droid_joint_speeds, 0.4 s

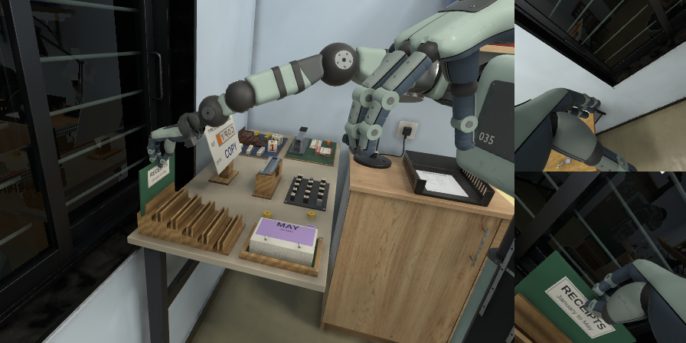R joints 100 7 18 39 27 -4 -6, 766 -295 995, 24 -10 -97, 88 -39 26, 0, tips 13 33 104, 17 45 105, 4 46 105, -11 46 103. L joints 155 45 55 108 70 -14 -30, 492 242 1245, 0 0 -100, -100 0 0, 81, tips 13 10 103, 18 -89 104, 3 -89 105, -11 -90 102. Torso joints 804. Base. Camera 661 472 1315, -17 -90 -40, -98 15 8

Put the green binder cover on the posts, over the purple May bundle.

[0.31, 0.05, 0.04, 0.26, 0.10, -0.07, 0.01, 0.99, 0.000, 0.000, 0.000, 0.000, 0.000, 0.000, 0.000, 0.000, 0.000, 0.000, 0.000, 0.000, 0.00, 0.00, 0.00, 0.01, 0.00, 0.00, 0.00, 0.00, 0.000, 0.000, 0.000, 0.000, 0.000, 0.000, 0.000, 0.000, 0.000, 0.000, 0.000, 0.000, 0.000, 0.000, 0.000, 0.000]
